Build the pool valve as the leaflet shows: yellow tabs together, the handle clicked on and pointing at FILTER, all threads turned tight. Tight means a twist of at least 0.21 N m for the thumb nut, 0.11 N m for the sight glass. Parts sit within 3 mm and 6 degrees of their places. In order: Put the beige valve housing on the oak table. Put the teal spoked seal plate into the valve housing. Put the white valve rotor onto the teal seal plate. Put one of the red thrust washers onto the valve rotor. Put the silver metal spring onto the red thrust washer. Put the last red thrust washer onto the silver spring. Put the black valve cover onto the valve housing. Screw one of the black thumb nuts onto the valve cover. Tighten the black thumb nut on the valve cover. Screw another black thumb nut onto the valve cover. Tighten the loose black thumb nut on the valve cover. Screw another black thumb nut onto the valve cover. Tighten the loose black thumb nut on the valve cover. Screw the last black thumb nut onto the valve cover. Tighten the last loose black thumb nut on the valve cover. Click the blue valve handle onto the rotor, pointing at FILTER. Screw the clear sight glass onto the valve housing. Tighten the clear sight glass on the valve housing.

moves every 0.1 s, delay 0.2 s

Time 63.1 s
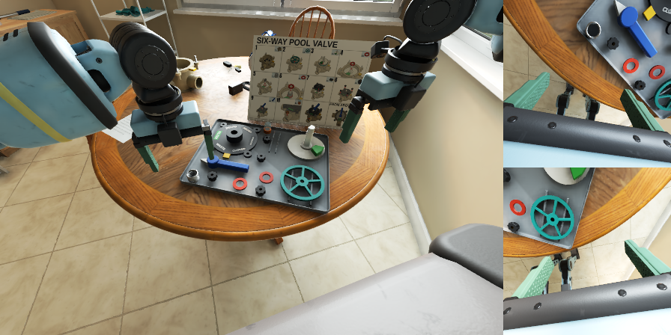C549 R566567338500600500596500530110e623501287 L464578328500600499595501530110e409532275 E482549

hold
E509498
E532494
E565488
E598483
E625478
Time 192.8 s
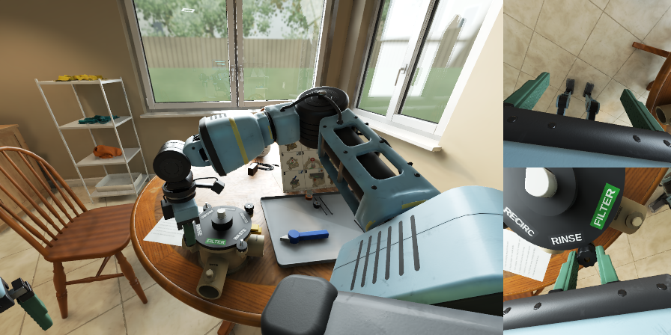C527 R464594343501600500545500410028e537518351 L414585280500600499556501583110e403539204 E444527

hold
R500500500
R500500500500488500500
R500500500500467500500e502507503
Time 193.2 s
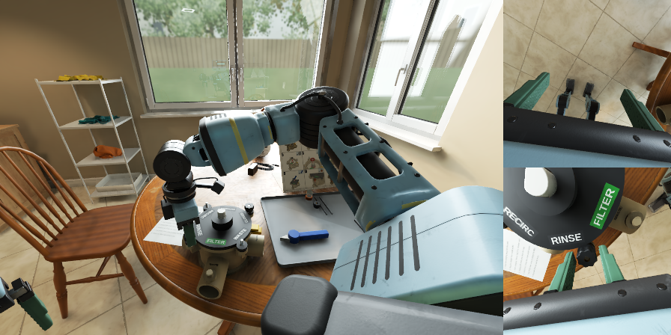C527 R464594343501600500544500410037e537519351 L414585280500600499556501583110e403539204 E444527

R500500500500453500500
R500500500500448500500
R500500500500448500500
R500500500500448500500e502506502
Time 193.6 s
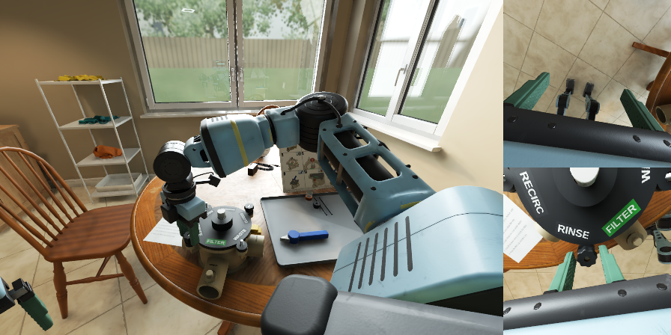C527 R464594343501600500588499452037e538521352 L414585280500600499556501583110e403539204 E444527

R500500500500447500500
R500500500500447500500
R500500500500447500500e501506502
R500501500500448500500
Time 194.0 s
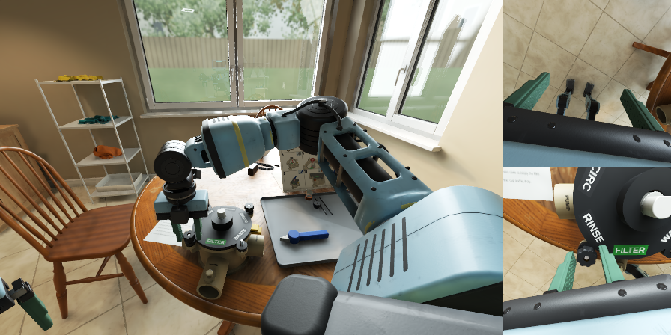C527 R463594343500600500596500528037e538523352 L414585280500600499556501583110e403539204 E444527

R500500500500448500500
R500500500500447500500
R500500500500447500500e501507502
R500500501500447500500
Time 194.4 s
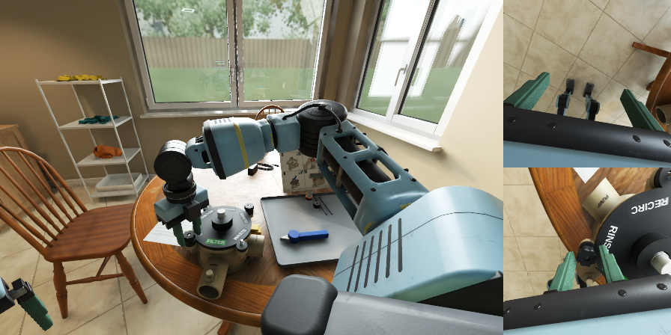C527 R464594343500600500548500588037e539525353 L414585280500600499556501583110e403539204 E444527

R500500501500448500500
R500500500500448500500
R500500499501448500500e500505501
R500500500501448500500
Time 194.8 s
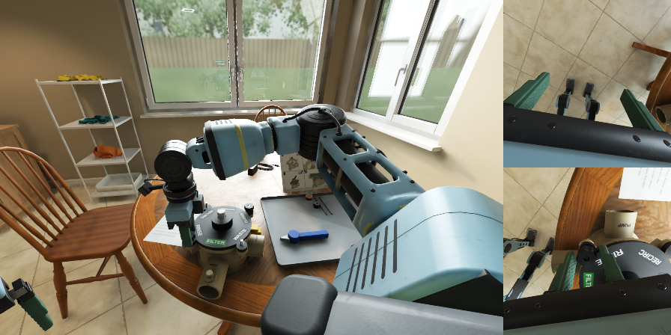C527 R464594343500600499472501596037e539527354 L414585280500600499556501583110e403539204 E444527

R500500500500448500500
R500500500500447500500
R500500500500447500500e499505501
R500500500500447500500
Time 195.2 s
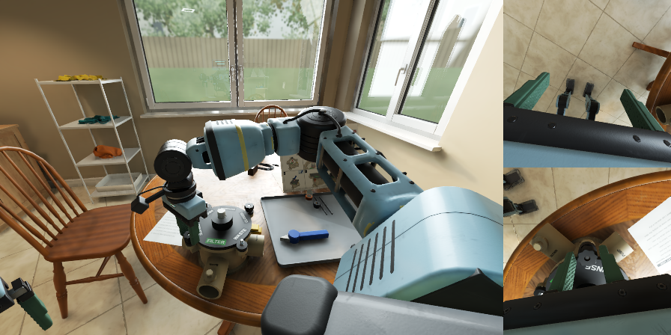C527 R464594343500600500408500539037e539528354 L414585280500600499556501583110e403539204 E444527

R500501500500448500500
R500500500500448500500e500505501
R500500500500447500500
R500500500500447500500
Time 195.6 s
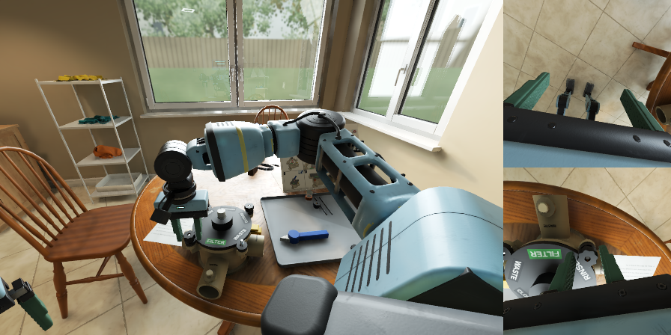C527 R463594343501600500404500472037e539530354 L414585280500600499556501583110e403539204 E444527

R500500500500448501500
R500500500500448501500e501505501
R500500500500459500500
R500500500500480500500
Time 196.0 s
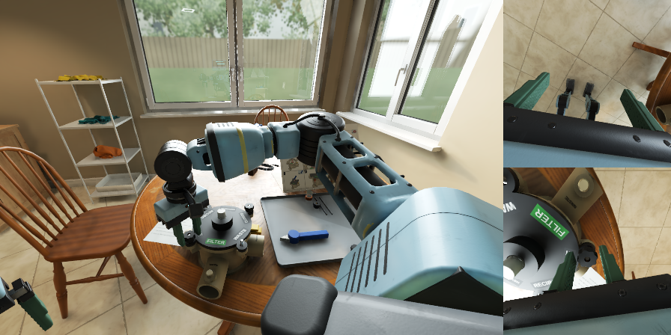C527 R464594343500600500459500409037e539531355 L414585280500600499556501583110e403539204 E444527

R500500500500495500500
hold
hold
R500500500500500500463
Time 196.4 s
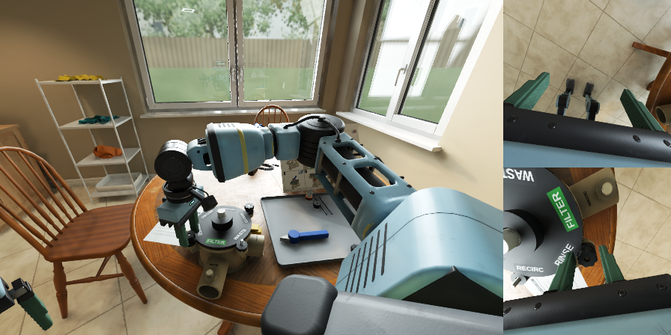C527 R464594343500600500469500405037e539532355 L414585280500600499556501583110e403539204 E444527

hold
hold
hold
R500500500500512500500
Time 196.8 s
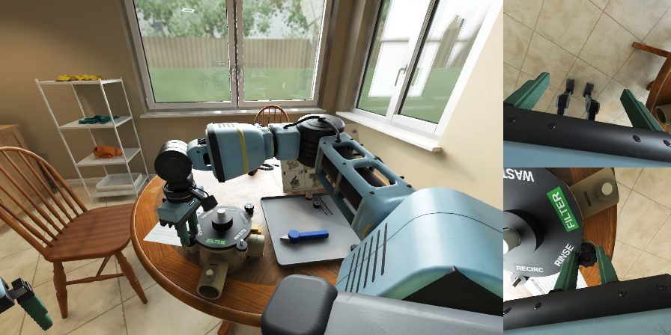C527 R464594343500600499469500405027e539532355 L414585280500600499556501583110e403539204 E444527

R500500500500533500500
R500500500500547500500e501499500
R500500500500552500500
R500500501500553500500
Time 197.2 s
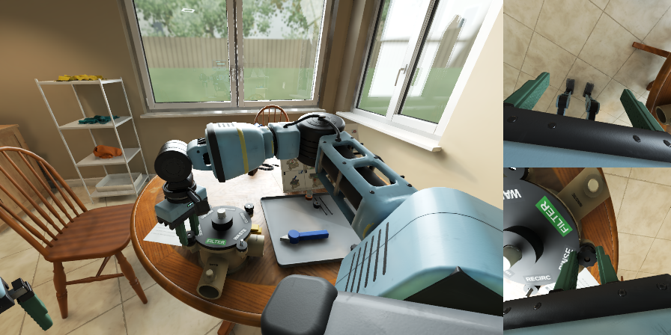C527 R464594343500600500426500433027e539531355 L414585280500600499556501583110e403539204 E444527

R500500501500553500500
R500500501500553500500e500499500
R500500501500552500500
R500500501500552500500
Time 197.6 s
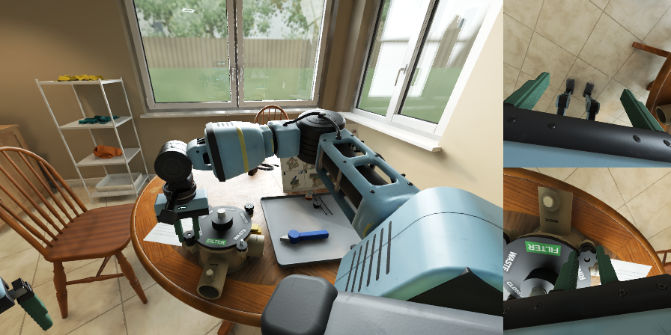C527 R463594343500600500400500495027e539530354 L414585280500600499556501583110e403539205 E444527

R501500501500553500500
R501500501500553500500e499497499
R501500501500553500500
R501500500500553500500e500500500
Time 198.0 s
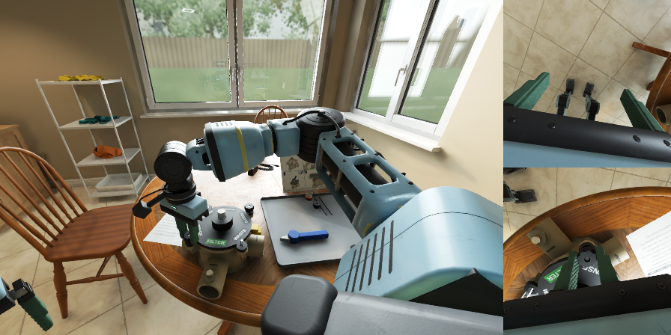C527 R463594343500600500426500567027e539528354 L414585280500600499556501583110e403539205 E444527

R501500500500553500500
R501500500500553500500
R501500500500553500500
R501500500500553500500
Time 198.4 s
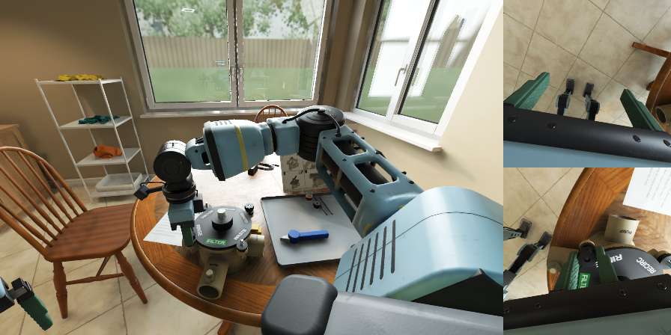C527 R463594343501600500505500600027e539527353 L414585280500600499556501583110e403539204 E444527

R501500500500552500500e501499500
R501500500500552500500
R501500500500553500500
R501500500500553500500
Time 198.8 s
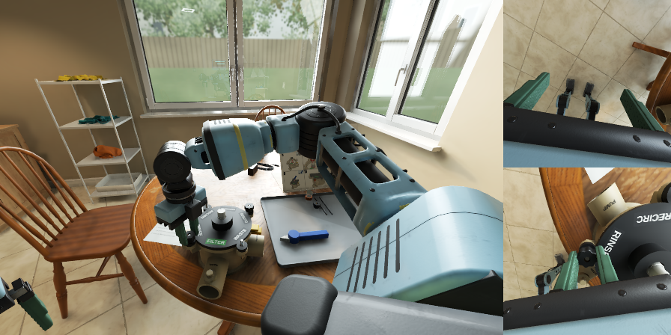C527 R463594343501600500567500574027e538525353 L414585280500600499556501583110e403539204 E444527

R501500499500552500500
R501500499500552500500e500497499
R500500499500553500500
R500500499500553500500
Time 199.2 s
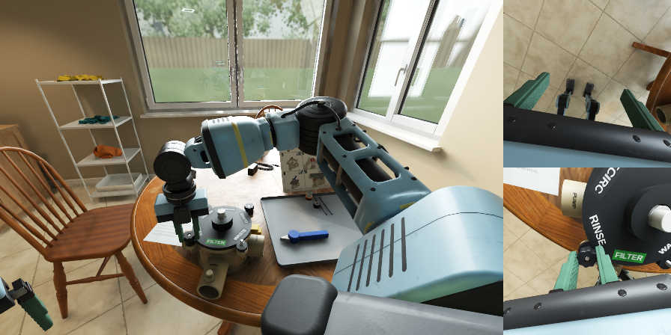C527 R463594343501600500600499505027e538523352 L414585280500600499556501583110e403539204 E444527

R500500499500553500500e500496499
R500500499500553500500
R500500499500553500500
R500500499500541500500
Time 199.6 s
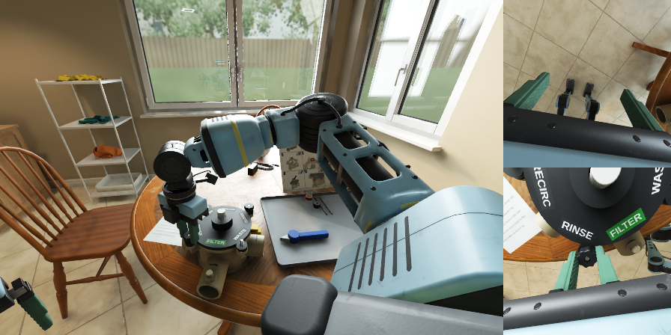C527 R463594343501600500567499426027e538521352 L414585280500600499556501583110e403539204 E444527

R500500500500520500500
hold
hold
R500500500500500500510
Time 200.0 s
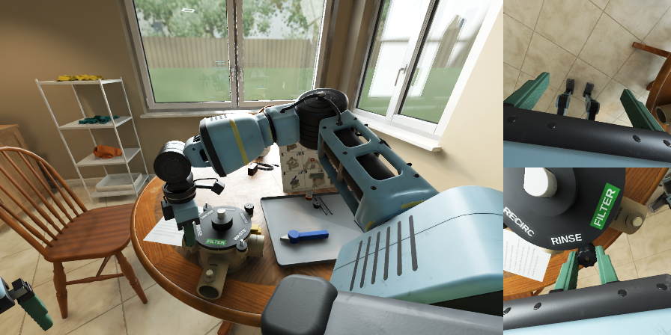C527 R464594343501600500544500410027e537519351 L414585280500600499556501583110e403539204 E444527

hold
hold
hold
hold
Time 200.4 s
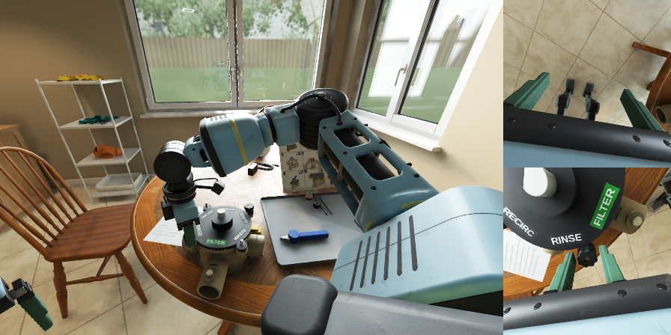C527 R464594343501600500544500410037e537519351 L414585280500600499556501583110e403539204 E444527

hold
R500500500500497500500
R500500500500478500500
R500500500500458500500e501506502
R500500500500449500500
R500500500500448500500
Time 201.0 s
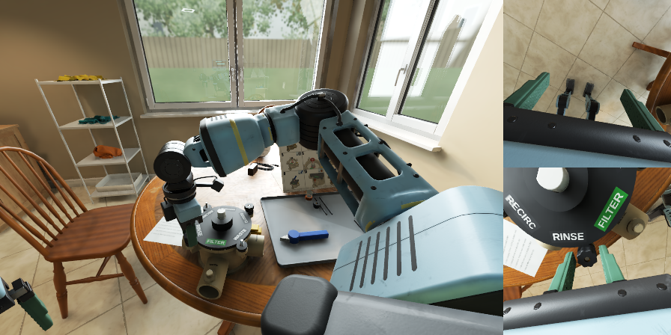C527 R464594343501600500577499436037e538520352 L414585280500600499556501583110e403539204 E444527

R500499500500448500500e501506502
R500500500500448500500
R500501500500447500500
R500500500500447500500e501506502
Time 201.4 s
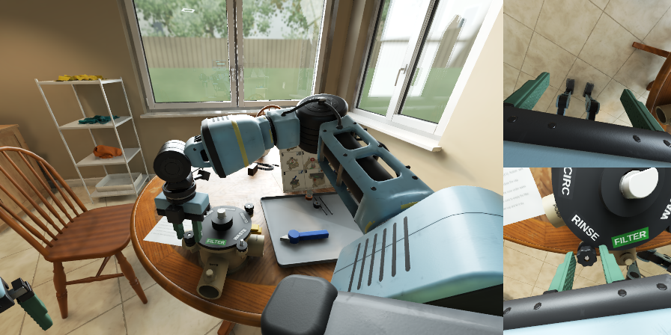C527 R464594343500600500600500508037e538523352 L414585280500600499556501583110e403539204 E444527

R500500500500447500500
R500500500500447500500
R500500500500447500500
R500500500500448500500e501507502
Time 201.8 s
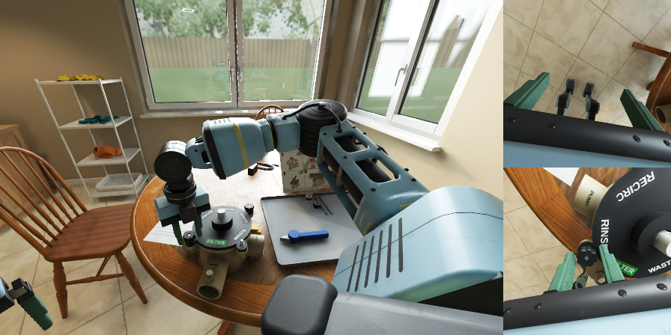C527 R464594343500600500564500577037e539525353 L414585280500600499556501583110e403539204 E444527

R500500500500448500500
R500500500500448500500
R500500500500448500500
R500500500500447500500e500504501
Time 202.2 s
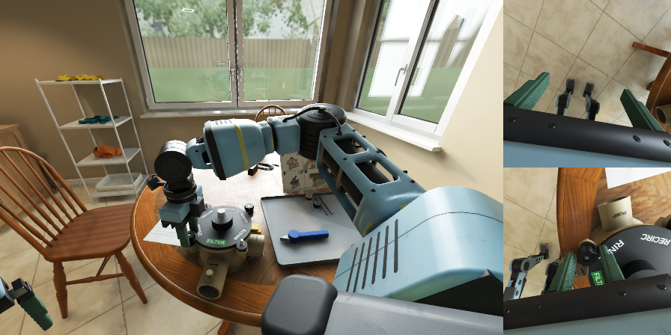C527 R464594343500600500501500600037e539526353 L414585280500600499556501583110e403539204 E444527

R500500500500447500500
R500500500500448500500
R500500500501448500500e500505501
R500500500501447500500
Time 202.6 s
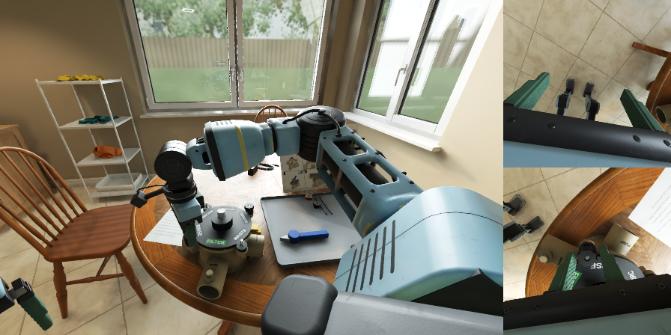C527 R464594343500600499424501565037e539528354 L414585280500600499556501583110e403539204 E444527

R500501500500447500500
R500500500500447500500
R500500500500448500500e501504501
R500500500500451500500
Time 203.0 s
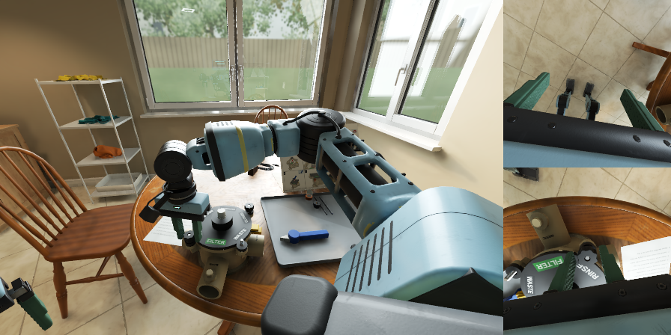C527 R464594343500600500400500491037e539529354 L414585280500600499556501583110e403539204 E444527

R500500500500469500500
R500500500500489500500
hold
hold
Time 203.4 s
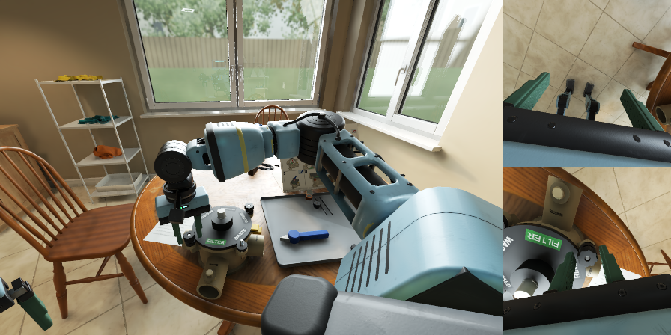C527 R464594343500600500411500455037e539530354 L414585280500600499556501583110e403539204 E444527

R500500500500500500463
hold
hold
hold
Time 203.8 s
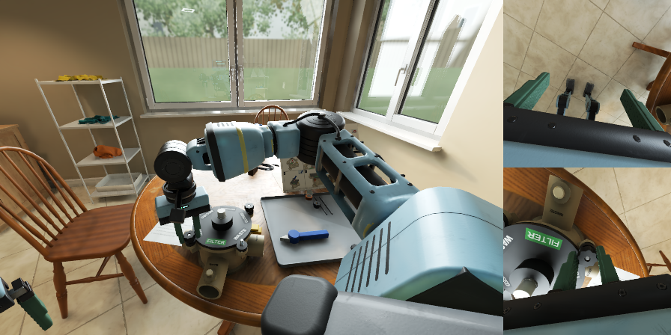C527 R463594343500600500411500455027e539530354 L414585280500600499556501583110e403539204 E444527

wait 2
R500500500500504500500
R500500500500522500500
R500500500500540500500e501499500
R500500500500548500500
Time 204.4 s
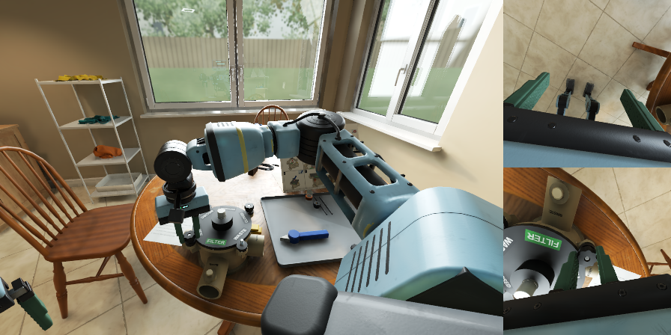C527 R463594343500600500403500476027e539529354 L414585280500600499556501583110e403539204 E444527

R500500500500550500500
R500500500500551500500e501499500
R500500500500551500500
R501500500500551500500
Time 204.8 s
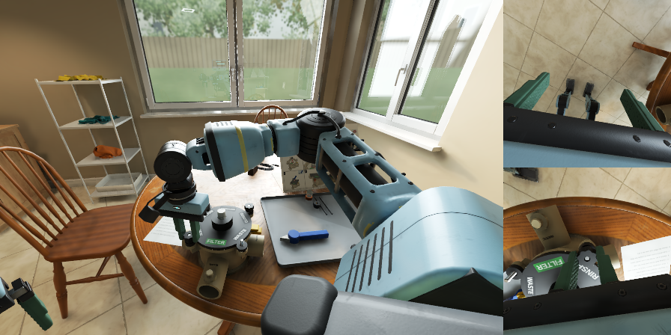C527 R463594343500600500412500548027e539529354 L414585280500600499556501583110e403539204 E444527

R500500500500550500500
R500500500500551500500e500500500
R500500500500551500500
R501500500500551500500
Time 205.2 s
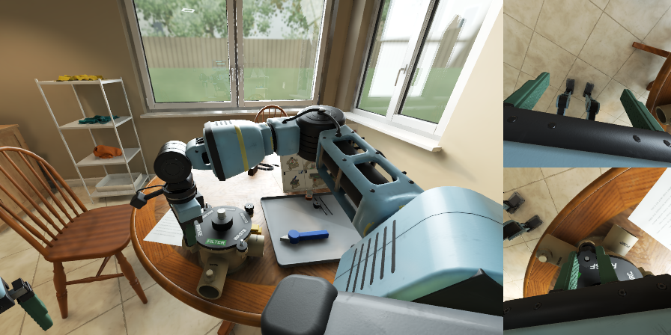C527 R463594343500600500469500595027e539528354 L414585280500600499556501583110e403539204 E444527

R501500500500551500500
R500500500500551500500
R500500500500551500500e499497499
R500500500500551500500
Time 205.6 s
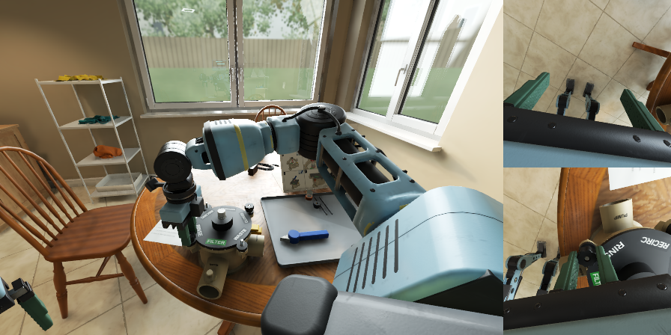C527 R463594343501600500534500594027e539525353 L414585280500600499556501583110e403539204 E444527

R500500500500551500500
R500500500500551500500e502498500
R500500500500551500500
R500500500500552500500
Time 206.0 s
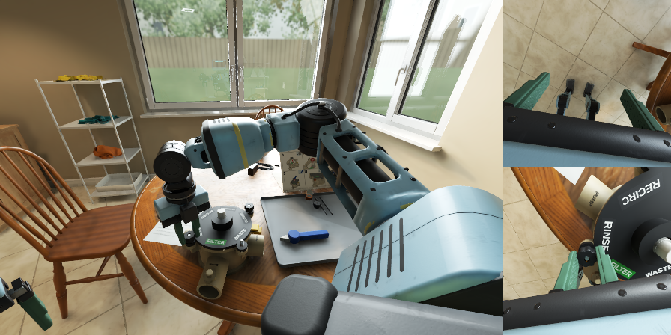C527 R463594343501600500593499538027e538524353 L414585280500600499556501583110e403539204 E444527

R500500500500550500500
R500500500500533500500
hold
hold
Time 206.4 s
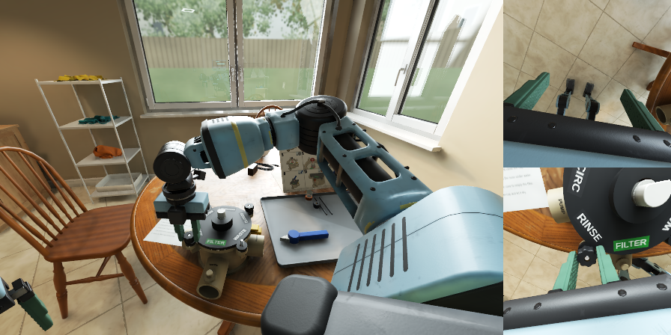C527 R463595343501600500599499484027e538522352 L414585280500600499556501583110e403539204 E444527

hold
R500500500500501500519
hold
hold
hold
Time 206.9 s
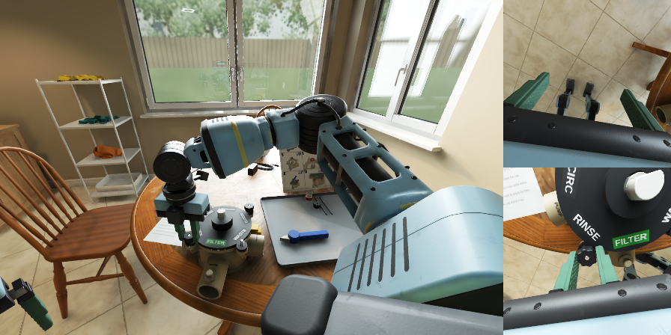C527 R463595343501600500599499483036e538522352 L414585280500600499556501583110e403539204 E444527

R501493500
R501480501
R508470505500498500500e514494500
R519466512500496500500
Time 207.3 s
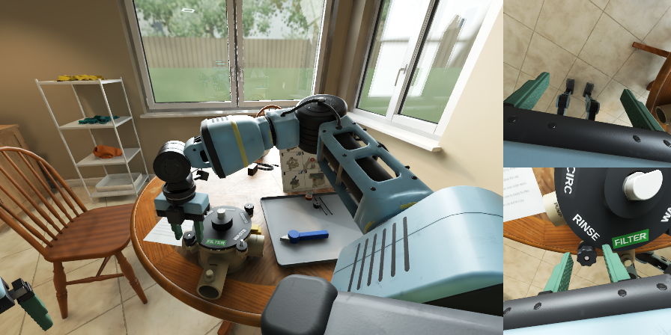C527 R464592343501600500598499483046e539521352 L414585280500600499556501583110e403539204 E444527

R531472519500493500500
R539482524500488500500
R544493527500485500500
R545499528500482500500
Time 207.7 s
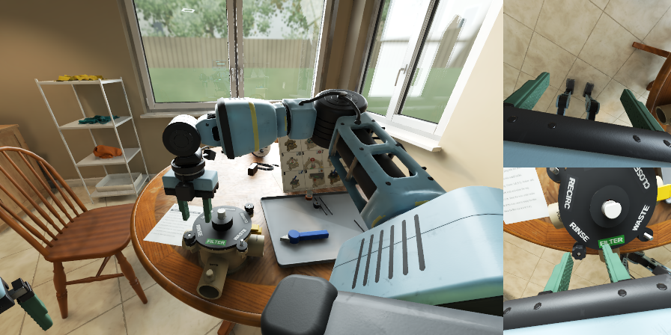C527 R476579351500600500600500494046e553520353 L414585280500600499556500583110e403539204 E444527

R545503529500479499500
R545506528501476499500
R544509528501474499500
R544510528500473499500
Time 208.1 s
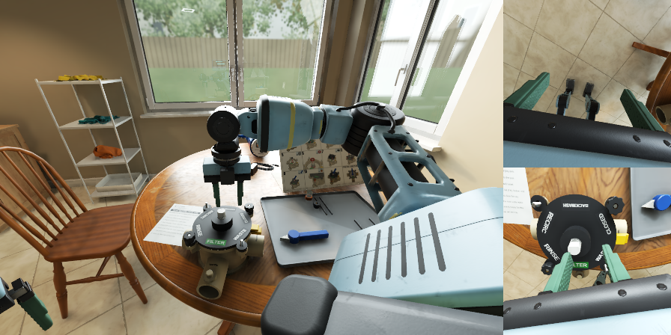C527 R493579361500600500598500520046e572529352 L414585280500600499556501583110e403539204 E444527

R544511528500472499500
R544513528500470500500
R544514528501470500500
R544514527501471499500
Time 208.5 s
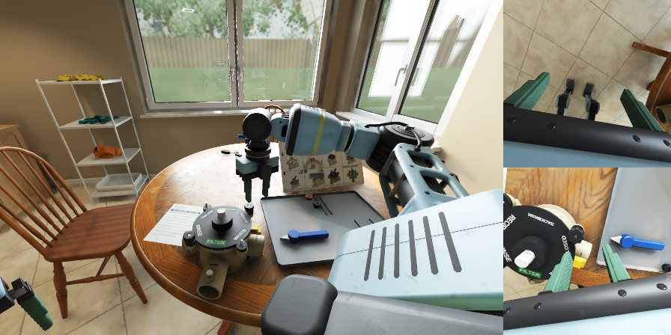C527 R514584374500600500578500562046e586540348 L414585280500600499557500583110e403539204 E444527

R543515527501471499500
R542516527500472499500
R543517527500474499500e517514489
R542517527501475500500
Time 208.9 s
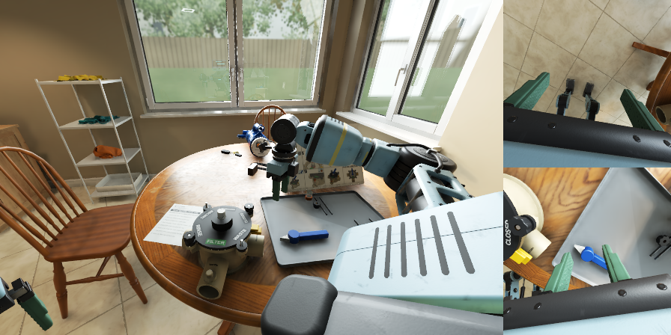C527 R533591386500600500545500589046e595550343 L414585280500600499556500583110e403539204 E444527

R542518527501478500500
R542519527501480500500
R541521526500483499500
R540522526500487499500
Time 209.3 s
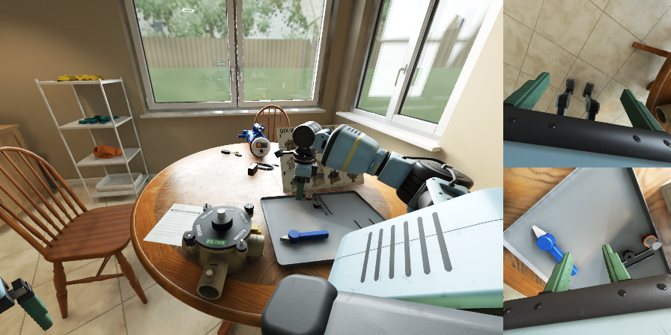C527 R549598396500600500517500599046e601555339 L414585280500600499556501583110e403539204 E444527

R536522523501491500500
R528521518501495500500
R517515511
R507506505
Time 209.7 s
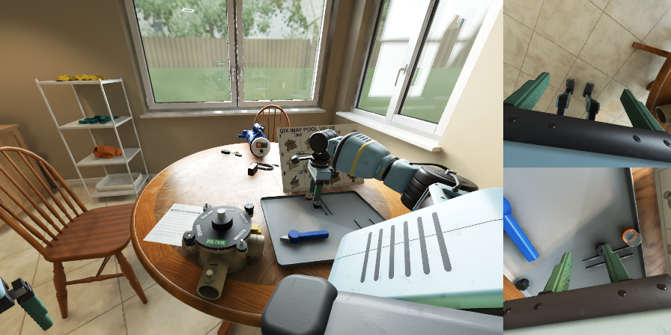C527 R566607406499600500500500600046e602556338 L414585280500600499556501583110e403539204 E444527

R501501502
hold
hold
hold
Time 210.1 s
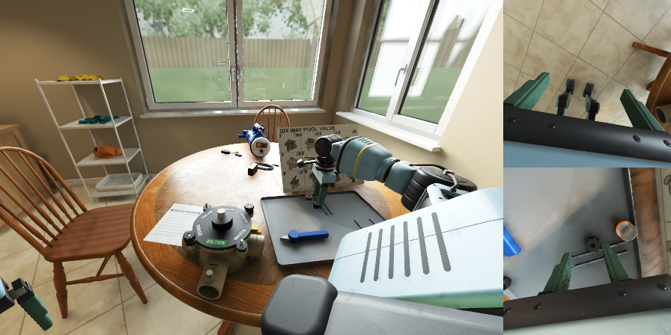C527 R569610408500600500499500600046e601556338 L414585280500600499556501583110e403539204 E444527

R501511504500494500500
R503523508501490500500
R502527507501493500500
R501524503500497500500
R500514500
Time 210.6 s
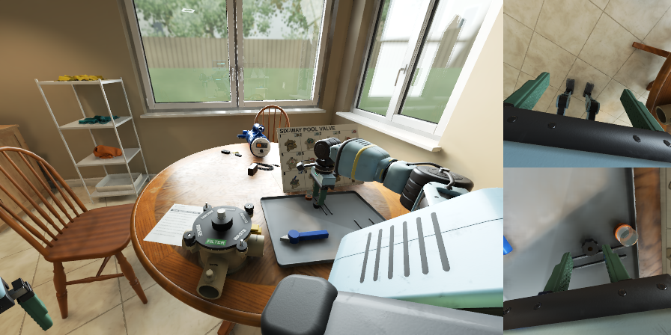C527 R570618410500600500490500599046e600555339 L414585280500600499556501583110e403539204 E444527

hold
hold
hold
R500500500500500500460
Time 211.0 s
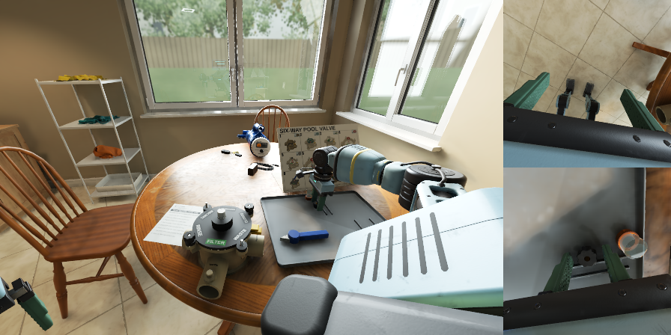C527 R570621410500600500489500599046e599555340 L414585280500600499557501583110e403539204 E444527

R500500500500500500460
R500500500500500500460
R500500500500500500471
R500498500
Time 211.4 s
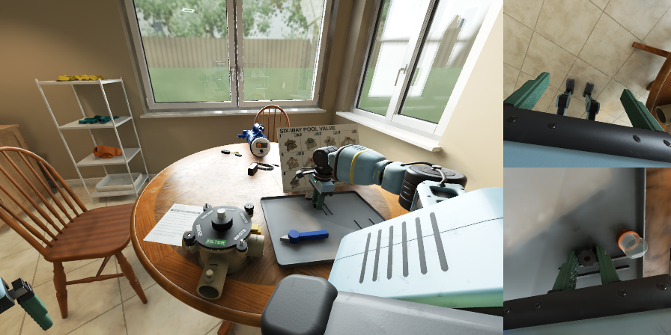C527 R570621410500600500489500599028e599555340 L414585280500600499556501583110e403539204 E444527

R499487499
R495476496500499500500
R485470486500495500500
R475470475500489499500e509503492
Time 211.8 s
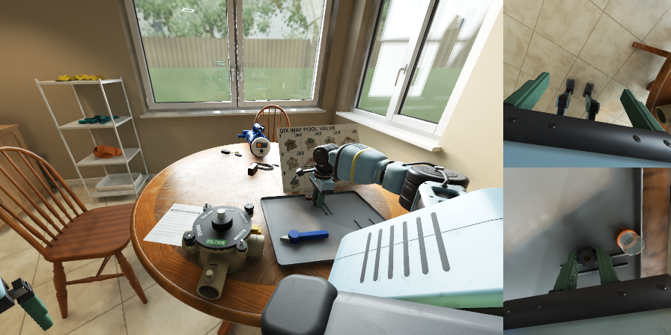C527 R568614409500600500487500599027e600556339 L414585280500600499556501583110e403539204 E444527

R469473469500481499500e507502494
R467476466499474500500e505500496
R466479466499469500500e502501498
R467482467499465500500e499499501
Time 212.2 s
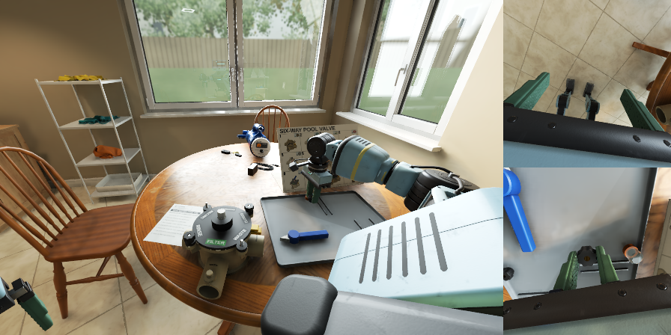C527 R557604398500600501463499593027e603557336 L414585280500600499556501583110e403539204 E444527

R468483469499463500500
R470485470499462500500
R471486472499462500500
R472487473499463500500
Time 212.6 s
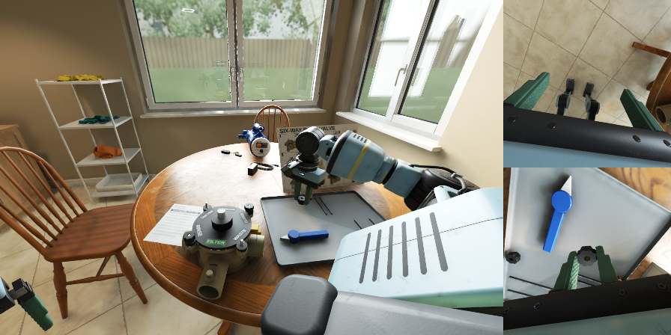C527 R543597384500600501421500561027e602556337 L414585280500600499556501583110e403539204 E444527

R472488473500464500500
R472488473500464500500
R472488472499463500500
R472489471499463500500
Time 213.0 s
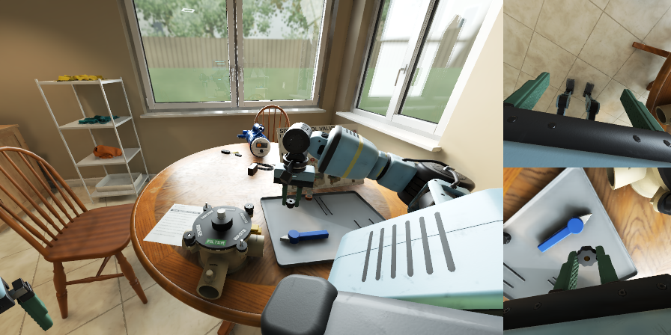C527 R529591371501600501400501503027e599553340 L414585280500600499556501583110e403539204 E444527

R470489470500464500500
R468488468500464500500
R465488466499466500500
R463489464499469501500
